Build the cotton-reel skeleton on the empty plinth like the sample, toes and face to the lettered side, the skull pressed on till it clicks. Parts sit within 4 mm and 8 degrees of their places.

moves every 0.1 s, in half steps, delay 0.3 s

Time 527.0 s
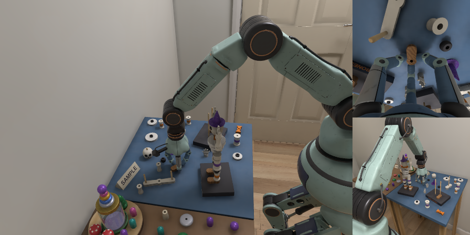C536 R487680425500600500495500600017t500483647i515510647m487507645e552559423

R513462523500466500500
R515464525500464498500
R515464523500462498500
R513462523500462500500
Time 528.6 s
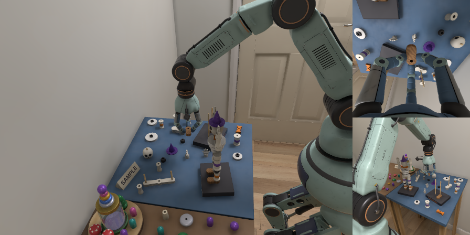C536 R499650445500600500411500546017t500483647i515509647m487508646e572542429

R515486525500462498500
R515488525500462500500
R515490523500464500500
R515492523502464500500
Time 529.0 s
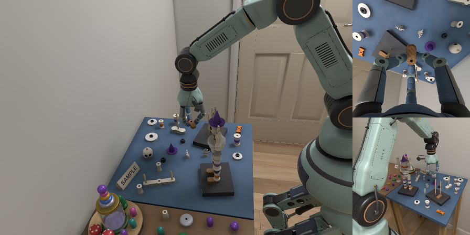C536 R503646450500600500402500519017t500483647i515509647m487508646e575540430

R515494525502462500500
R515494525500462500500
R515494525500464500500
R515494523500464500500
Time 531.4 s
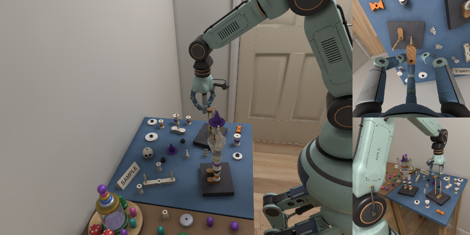C536 R517643462502600499415501447017t500483647i515509647m487508646e585535432

R500518500
R500532500
R500546500
R500554500
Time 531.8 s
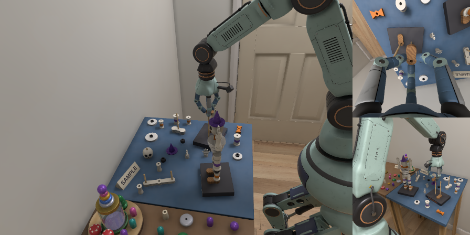C536 R519646461502600499415502447017t500483647i515509647m487508646e584535432

R500556500
R500556500
R500556500
R500546500
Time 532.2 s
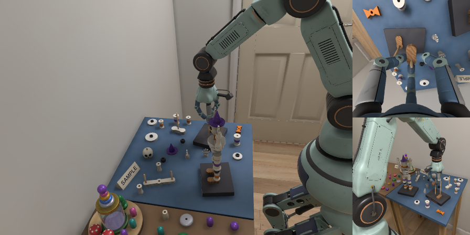C536 R519656461503600499415502447017t500483647i515509647m487508646e578539434

R500534500
R500520500
R500512500
hold
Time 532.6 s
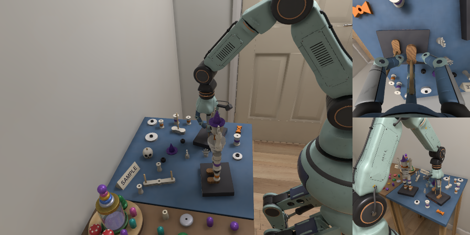C536 R519667461503600499415502447017t500483647i515509647m487508646e573542437

hold
hold
Rt500503499i497497499m500499500
Rt500501500i499500500m501500500
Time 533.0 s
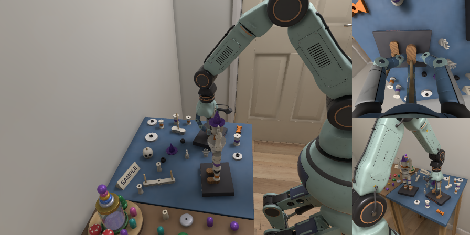C536 R519669461503600499415502447017t500483647i515509647m487508646e572543437

Rt500498500i502501500m498501500
Rt500496500i504502500m496502500
Rt500490499i509504499m491506500
Rt500491500m491505501
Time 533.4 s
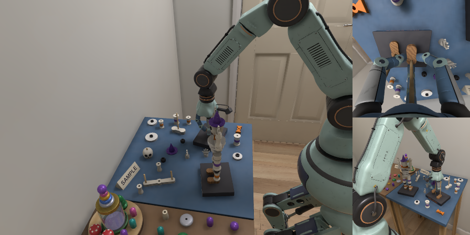C536 R519669461502600499415502447019t500482647i516510647m487508646e572543437

Rt500494500i505502500
hold
Rm498501500
hold
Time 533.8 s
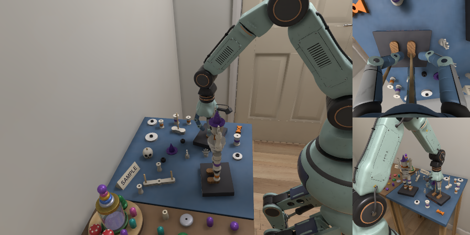C536 R519669461502600499415502447037t500472647i524514646m478513646e572543437

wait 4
R500484500
R500462500
R500434500
R500412500
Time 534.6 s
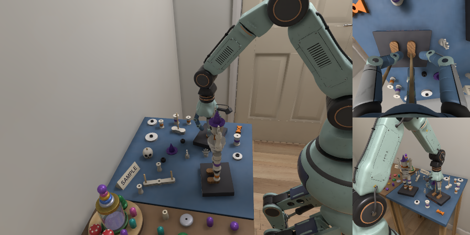C536 R519668461502600499415502447039t500472647i524514647m476514646e573543437

R494404502
R486412509t500501500i499500500
R465444519500498500500t500504499i495497498m504498499
R441476532t500503500i497499500m502499500
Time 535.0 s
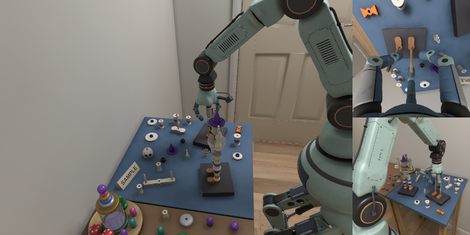C536 R519650461502600499415501447039t500472647i524514647m476514646e582537433

R424508543500498500500t500503499i496497499m504498499
R414528548500496502500t500499500i501500500m499500500
R410536548t500500501i501500500m500500501
R410536548500498502500t500500501
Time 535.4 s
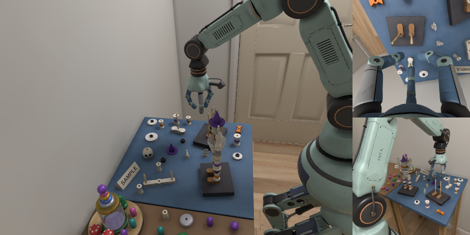C536 R508644468502600499416502446033t500475646i521512646m479512646e576540436

R408538550502496502500
R410538550
R410538550502496504500
R412538548
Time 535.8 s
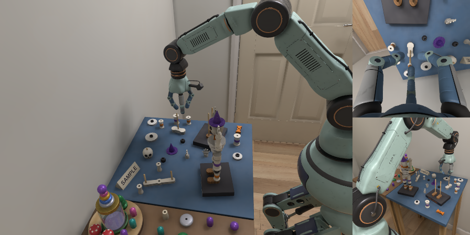C536 R488651479502600499417501444033t500475647i522512646m478512647e560556445

R426544539500498504500
R445548530500498502500
R469542517
R488532506
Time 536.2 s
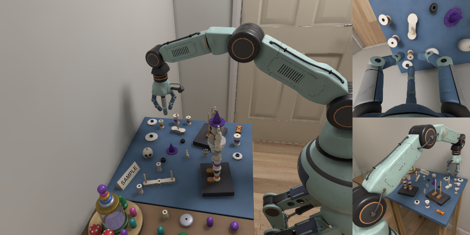C536 R470659489501600500418501443033t500475647i522512646m478512647e547580452

R496516502
hold
hold
hold
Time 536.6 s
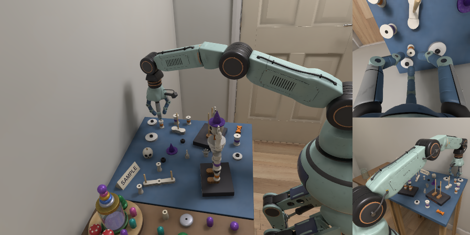C536 R466666491501600500418501442033t500475647i522512646m478512647e543590454

hold
R500516500
R500532500
R500542500
R500544500
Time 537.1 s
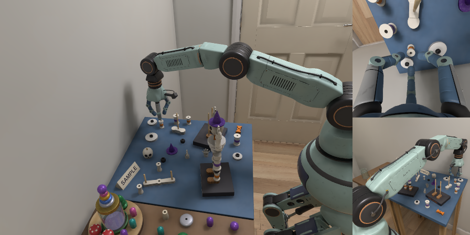C536 R466667491500600500418500442033t500475647i522512646m478512647e543591455

R502536500
R500524500
R500510500
hold
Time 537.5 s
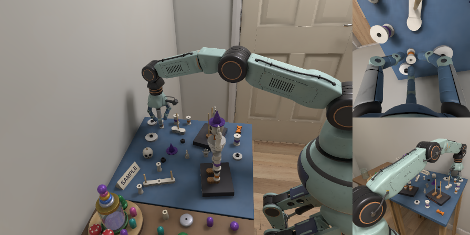C536 R466676491501600500418500442033t500475647i522512646m478512647e542594455

hold
Rt500506500i496498501m505497500
hold
Rt500506499i496498500m505497499
Rt500506500i495497500m506497500
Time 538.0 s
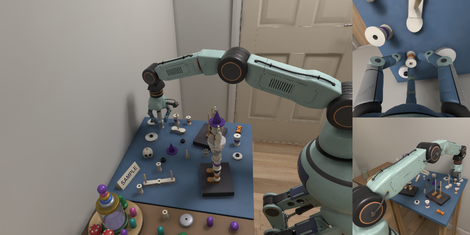C536 R466678491501600500418500442033t500476647i522512646m478512647e542594455

Rt500505500i495497500m505497500
Rt500505500i495497500m505497500
Rt500505500i495497500m505497500
Rt500501500i498499500
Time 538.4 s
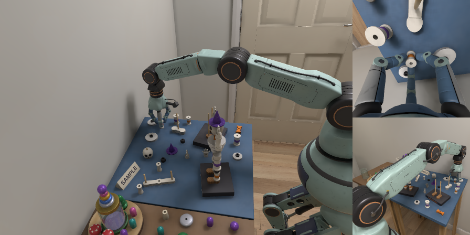C536 R466678491501600500418500442019t500484647i517509647m485509647e542594455

Rt500503498i495497497m505497497
Rt500505497i493496496m507496496
Rt500504498i495497497m504498497
hold
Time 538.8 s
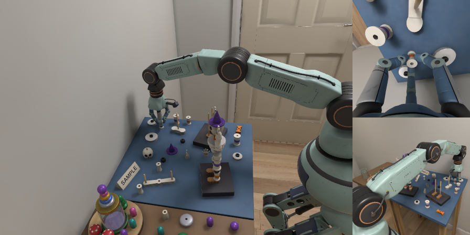C536 R466677491500600500418500442013t500486647i514508648m488507648e542594455

hold
R500486500
R506468500
R522448503
